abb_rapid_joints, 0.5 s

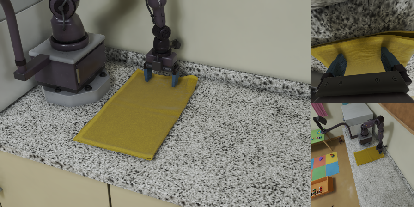R joints -21 47 6 126 -29 9 -36, 273 134 24, 0 0 -100, 100 0 0, 90. Camera 736 -1014 750, -33 76 -56, 92 39 -1
MoveAbsJ [-20.7,47.2,5.8,125.5,-29.4,8.8,-36.2], vmax, fine, tool0;
g_MoveTo 90.3;

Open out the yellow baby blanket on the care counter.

MoveAbsJ [-21.9,36.2,10.2,130.3,-24.1,15.1,-31.6], vmax, fine, tool0;
g_MoveTo 44.3;
